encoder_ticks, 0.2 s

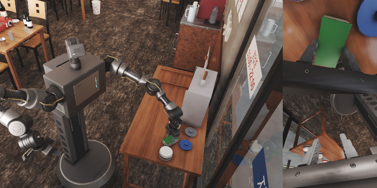R joints 10 134 -21 132 -31 45 -128, 302 -408 389, 0 44 -90, -100 1 1, 46. L joints 79 15 -112 37 -66 12 4, 657 298 44, 0 1 -100, 93 -37 0, 53. Torso joints 770. Base. Camera 1003 -756 1411, -39 64 -66, 82 57 7
2157,3570,1805,3546,1695,2562,592,46,2948,2218,779,2464,1292,2186,2098,53,770,0,0,2048

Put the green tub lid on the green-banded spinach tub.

2155,3569,1807,3546,1695,2561,593,46,2946,2214,774,2450,1292,2199,2092,70,771,0,0,2048
